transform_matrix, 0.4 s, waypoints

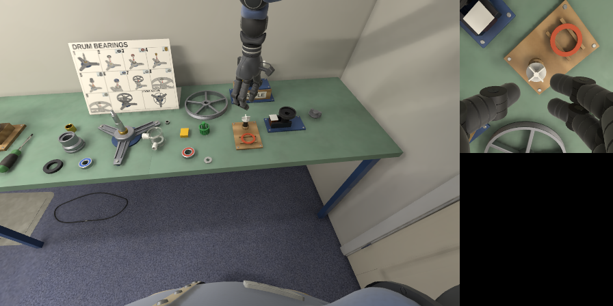R 772 -71 150, 0 1 -100, -77 64 1, 31, tips 0 -29 176, 15 24 178, -15 24 178. Base. Camera 134 -4 605, 64 0 -77, 0 -100 0
matrix: -0.637 -0.771 -0.005 0.772 -0.771 0.637 0.008 -0.071 -0.003 0.009 -1.000 0.150; gripper: 0.031; thumb: 0.000 -0.029 0.176; index: 0.015 0.024 0.178; middle: -0.015 0.024 0.178
base: 0.000 0.000 0.000

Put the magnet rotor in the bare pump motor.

matrix: -0.634 -0.773 -0.006 0.772 -0.773 0.634 0.009 -0.071 -0.003 0.011 -1.000 0.150; gripper: 0.017; thumb: 0.000 -0.026 0.176
